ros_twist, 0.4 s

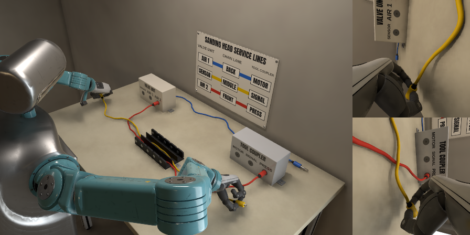R 549 -426 26, 16 -62 -77, 97 24 1, 4, tips 18 33 106, 19 59 108, 6 45 63. L 549 453 26, 16 61 -77, -97 24 -1, 4, tips 18 -33 107, 19 -59 108, 6 -45 63. Base. Camera -2 -779 774, 53 64 -56, 77 -64 0

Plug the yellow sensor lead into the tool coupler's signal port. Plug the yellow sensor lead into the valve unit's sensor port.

right_twist: {linear: {x: 0.048, y: 0.035, z: 0.032}, angular: {x: -0.16, y: -0.09, z: 0.69}}
right_gripper: {position: 0.000}
right_thumb: {thumb_x: 0.000, thumb_y: -0.003, thumb_z: 0.000}
right_index: {index_x: -0.001, index_y: 0.003, index_z: 0.001}
right_middle: {middle_x: 0.000, middle_y: 0.000, middle_z: 0.000}
left_twist: {linear: {x: 0.049, y: -0.055, z: 0.032}, angular: {x: 0.16, y: -0.09, z: -0.69}}
left_gripper: {position: 0.000}
left_thumb: {thumb_x: 0.000, thumb_y: 0.002, thumb_z: 0.000}
left_index: {index_x: 0.000, index_y: 0.000, index_z: 0.000}
left_middle: {middle_x: 0.000, middle_y: 0.000, middle_z: 0.000}
cmd_vel: {linear: {x: 0.000, y: 0.000}, angular: {z: 0.000}}
